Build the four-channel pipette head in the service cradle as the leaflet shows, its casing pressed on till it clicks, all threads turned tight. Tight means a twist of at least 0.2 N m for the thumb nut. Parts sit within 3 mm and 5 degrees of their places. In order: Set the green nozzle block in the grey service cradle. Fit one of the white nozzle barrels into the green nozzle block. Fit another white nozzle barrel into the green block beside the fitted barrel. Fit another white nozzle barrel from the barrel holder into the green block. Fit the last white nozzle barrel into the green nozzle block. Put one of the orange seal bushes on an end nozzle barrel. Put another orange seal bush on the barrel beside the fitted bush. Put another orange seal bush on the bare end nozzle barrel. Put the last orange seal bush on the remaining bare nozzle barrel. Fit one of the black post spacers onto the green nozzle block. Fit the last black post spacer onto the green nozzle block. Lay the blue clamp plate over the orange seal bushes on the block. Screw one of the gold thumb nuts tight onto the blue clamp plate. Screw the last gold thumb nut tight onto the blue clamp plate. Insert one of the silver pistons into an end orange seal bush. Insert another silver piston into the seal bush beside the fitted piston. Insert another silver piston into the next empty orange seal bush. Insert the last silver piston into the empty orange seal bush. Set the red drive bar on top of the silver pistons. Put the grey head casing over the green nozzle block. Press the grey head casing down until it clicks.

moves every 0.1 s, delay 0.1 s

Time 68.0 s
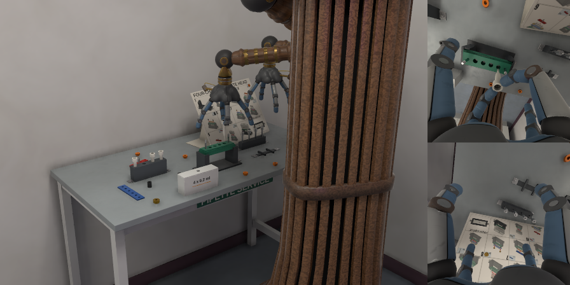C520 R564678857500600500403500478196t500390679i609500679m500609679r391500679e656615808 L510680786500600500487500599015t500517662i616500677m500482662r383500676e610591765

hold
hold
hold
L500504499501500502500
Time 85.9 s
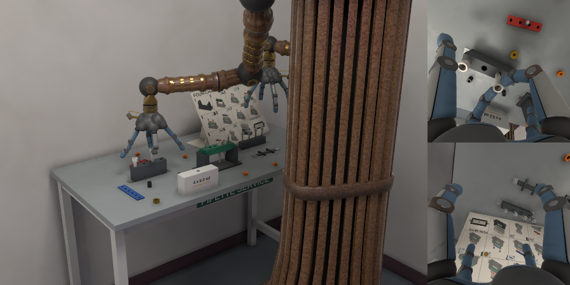C520 R564678857500600500403500478196t500390679i609500679m500609679r391500679e656615808 L433697760500600500470499595016t500518662i624500674m500482662r372500671e536621775

L505449501e500490510
L509450502r505500502
L520458505m500510494r505500502
L533468508r505500502
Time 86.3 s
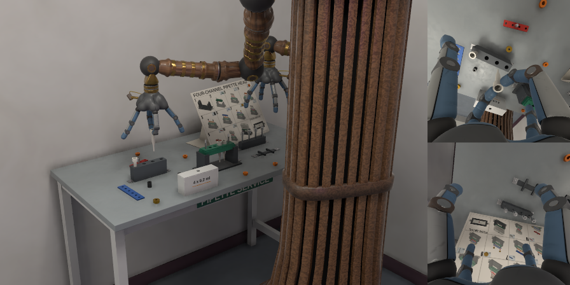C520 R564678857500600500403500478196t500390679i609500679m500609679r391500679e656615808 L437677761499600501470499595016t500518662i623500675m500482662r380500675e540616780

L544480511r505500502
L551490513
L552495513499500499500
L552497514
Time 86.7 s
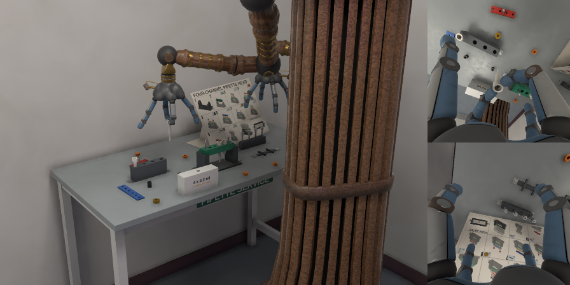C520 R564678857500600500403500478196t500390679i609500679m500609679r391500679e656615808 L457671767499600500470499595016t500518662i623500675m500482662r384500677e560612780

L552497514
L552497514e552485490
L552497513e551484487
L551497513e549481486
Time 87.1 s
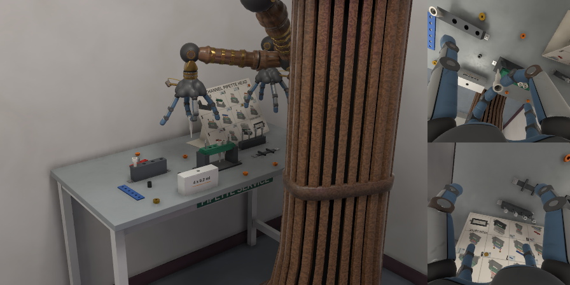C520 R564678857500600500403500478196t500390679i609500679m500609679r391500679e656615808 L479670773499600500470500595016t500518662i623500675m500482662r384500677e584606775

L548497513e544479486
L542500511e538481486
L530509507e525489488
L517519504e512498490
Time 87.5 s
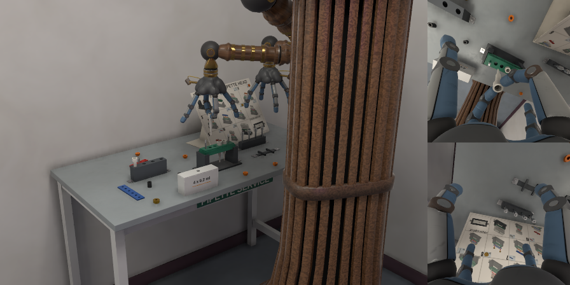C520 R565678857500600500403500478196t500390679i609500679m500609679r391500679e656615808 L497671778499600500470500595016t500518662i623500675m500482662r384500677e601598768

L507524501
L501523499
L499514499
hold
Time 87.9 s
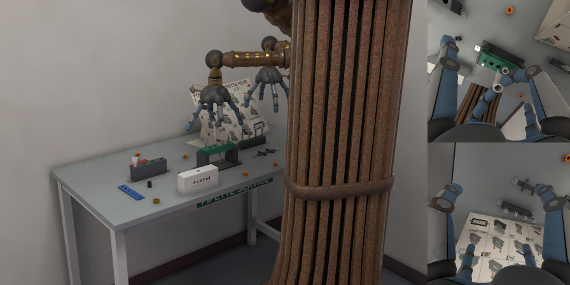C520 R564678857500600500403500478196t500390679i609500679m500609679r391500679e656615808 L499680778500600500470500595016t500518662i623500675m500482662r384500677e602600765

L500500499
hold
hold
hold
hold
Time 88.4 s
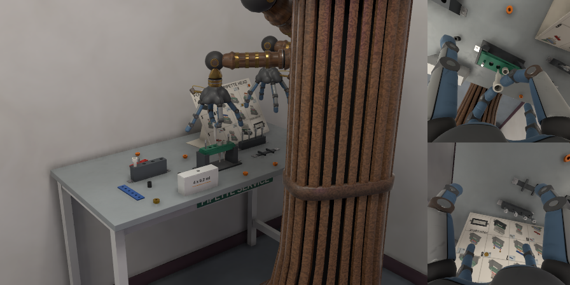C520 R564678857500600500403500478196t500390679i609500679m500609679r391500679e656615808 L499680778500600500470500595016t500518662i623500675m500482662r384500677e602600765

hold
L498500499
hold
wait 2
L499505498501500501500
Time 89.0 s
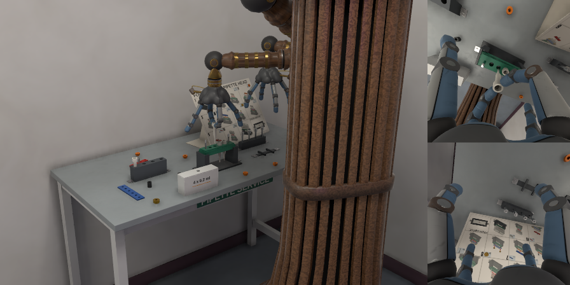C520 R564678857500600500403500478196t500390679i609500679m500609679r391500679e656615808 L499680778500600500470500595016t500518662i623500675m500482662r384500677e602600766

L499513499502500501500
L500523499502500501500
L500531499e497511492
L500535499e495513492
